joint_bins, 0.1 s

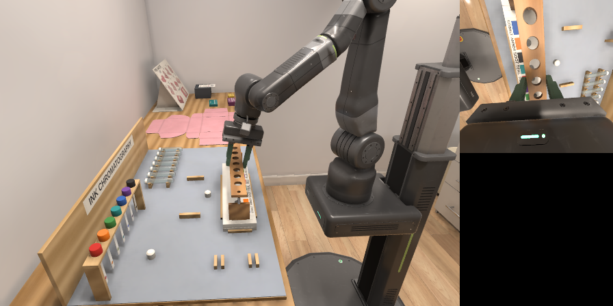R joints -19 14 107 -5 48 -67, 446 52 132, 20 0 -98, 98 -1 20, 40. Torso joints 426. Base. Camera 479 782 539, -2 -89 -46, -100 3 -3

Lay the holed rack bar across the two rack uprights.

128 128 128 128 128 128 79 128 128 128 128
